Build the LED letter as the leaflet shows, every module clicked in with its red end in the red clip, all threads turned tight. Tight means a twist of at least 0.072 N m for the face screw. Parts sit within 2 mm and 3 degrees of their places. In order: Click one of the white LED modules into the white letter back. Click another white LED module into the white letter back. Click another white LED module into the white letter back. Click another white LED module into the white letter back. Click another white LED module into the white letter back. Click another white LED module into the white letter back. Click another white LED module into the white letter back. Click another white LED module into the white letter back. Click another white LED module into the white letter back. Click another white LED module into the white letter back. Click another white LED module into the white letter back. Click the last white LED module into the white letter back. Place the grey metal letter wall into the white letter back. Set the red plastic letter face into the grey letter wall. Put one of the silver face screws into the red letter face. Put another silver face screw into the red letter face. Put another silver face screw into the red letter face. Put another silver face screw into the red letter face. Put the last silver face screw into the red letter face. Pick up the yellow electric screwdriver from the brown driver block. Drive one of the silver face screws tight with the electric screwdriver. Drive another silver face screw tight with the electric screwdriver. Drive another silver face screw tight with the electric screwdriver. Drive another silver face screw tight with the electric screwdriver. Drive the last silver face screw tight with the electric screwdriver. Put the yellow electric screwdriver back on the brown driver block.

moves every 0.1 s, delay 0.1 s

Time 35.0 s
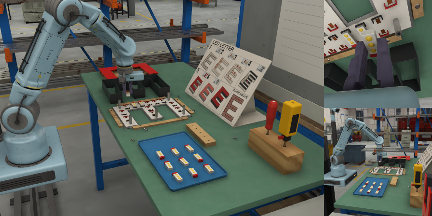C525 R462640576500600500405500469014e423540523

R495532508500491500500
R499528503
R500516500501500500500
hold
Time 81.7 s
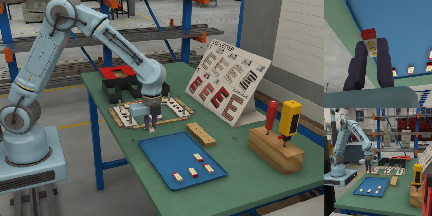C525 R491638502501600500593499536014e424539509

R475499550
R476499549500499500500
R476498549
R476498549500499500500
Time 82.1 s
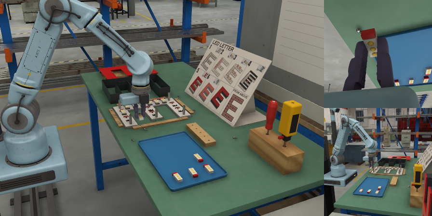C525 R480637524500600500593500537014e416536517

R476499549
R475500550501499500500
R476503547501499500500
R483516534
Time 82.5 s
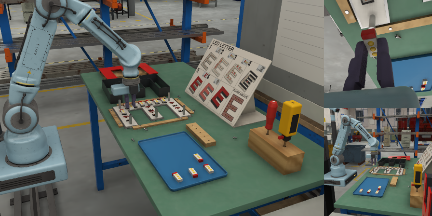C525 R470638545501600500593499538014e410534523

R491529520500499501500
R497532509
R499527503
R500515500
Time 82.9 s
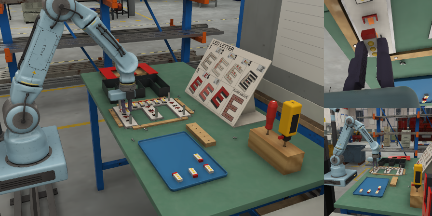C525 R467651551500600500592500539014e417538529

hold
hold
hold
R500504499
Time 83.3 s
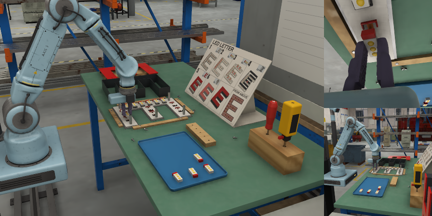C525 R467651551500600500592500539014e418538529

R500507499
R500506500
R500504500
R500504500
